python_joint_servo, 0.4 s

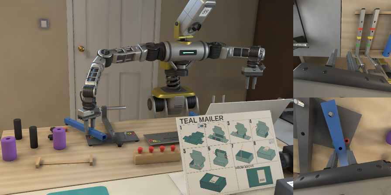R joints 64 84 -93 61 102 -64 -52, 320 -650 39, 0 0 -100, 44 -90 0, 26. L joints 74 76 -66 126 92 -100 34, 338 307 216, 0 1 -100, -26 -97 -1, 30. Torso joints 419. Base. Camera 1816 -946 670, -89 36 -28, 36 93 4
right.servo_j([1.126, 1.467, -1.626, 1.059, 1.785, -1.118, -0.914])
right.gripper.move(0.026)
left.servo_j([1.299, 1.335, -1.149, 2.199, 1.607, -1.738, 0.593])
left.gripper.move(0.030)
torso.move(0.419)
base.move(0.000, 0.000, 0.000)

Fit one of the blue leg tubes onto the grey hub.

right.servo_j([1.107, 1.437, -1.632, 1.025, 1.787, -1.113, -0.918])
right.gripper.move(0.000)
